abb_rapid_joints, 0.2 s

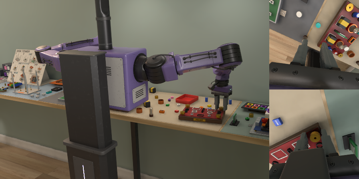R joints 116 65 45 97 -59 -80 57, 500 -389 46, 0 0 -100, -15 -99 0, 35. L joints 101 80 89 130 -42 -119 -70, 385 289 183, 0 0 -100, 32 -95 0, 32. Torso joints 720. Base. Camera -993 -823 600, 80 53 -28, 53 -84 -5
T_ROB_R: MoveAbsJ [115.9,64.7,44.6,96.9,-58.7,-79.6,57.3], vmax, fine, tool0;
T_ROB_R: g_MoveTo 35.1;
T_ROB_L: MoveAbsJ [100.7,79.6,89.3,129.5,-42.0,-118.9,-70.4], vmax, fine, tool0;
T_ROB_L: g_MoveTo 32.1;
Set_torso [720.0];
Set_base [0.0,0.0,0.0];

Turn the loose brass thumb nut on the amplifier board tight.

T_ROB_R: MoveAbsJ [112.8,65.9,48.8,96.7,-59.4,-81.5,19.0], vmax, fine, tool0;
T_ROB_L: MoveAbsJ [100.6,79.6,89.3,129.5,-42.1,-118.8,-70.5], vmax, fine, tool0;
